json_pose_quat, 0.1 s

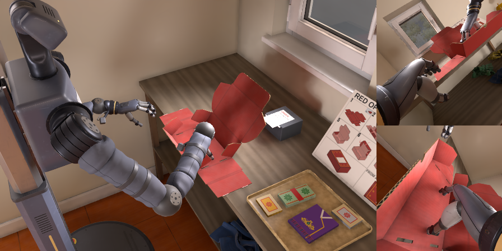R 553 -28 775, 32 0 -95, 9 100 3, 96, tips 15 -13 122, 24 106 124, 6 107 125, -10 40 66, -21 39 60. L 408 269 781, 59 -27 -76, -69 31 -65, 70, tips 15 -6 124, 21 -87 125, 4 -93 125, -12 -93 122, -27 -89 109. Base. Camera 24 -1022 1808, 32 71 -63, 89 -45 -5
{"right": {"position": [0.553, -0.028, 0.775], "rotation": [0.164, 0.046, 0.985, 0.005], "gripper": 0.096, "thumb": [0.015, -0.013, 0.122], "index": [0.024, 0.106, 0.124], "middle": [0.006, 0.107, 0.125], "ring": [-0.010, 0.040, 0.066], "little": [-0.021, 0.039, 0.060]}, "left": {"position": [0.408, 0.269, 0.781], "rotation": [0.187, -0.507, 0.789, -0.292], "gripper": 0.070, "thumb": [0.015, -0.006, 0.124], "index": [0.021, -0.087, 0.125], "middle": [0.004, -0.093, 0.125], "ring": [-0.012, -0.093, 0.122], "little": [-0.027, -0.089, 0.109]}, "base": [0.000, 0.000, 0.000]}

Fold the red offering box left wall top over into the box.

{"right": {"position": [0.552, -0.032, 0.757], "rotation": [0.156, 0.044, 0.987, -0.009], "gripper": 0.090, "thumb": [0.019, -0.008, 0.123], "index": [0.026, 0.091, 0.128], "middle": [0.007, 0.107, 0.126], "ring": [-0.010, 0.040, 0.065], "little": [-0.021, 0.039, 0.059]}, "left": {"position": [0.418, 0.265, 0.736], "rotation": [0.220, -0.514, 0.763, -0.324], "gripper": 0.057, "thumb": [0.015, -0.012, 0.125], "index": [0.021, -0.082, 0.125], "middle": [0.004, -0.081, 0.125], "ring": [-0.012, -0.082, 0.122], "little": [-0.027, -0.085, 0.109]}}
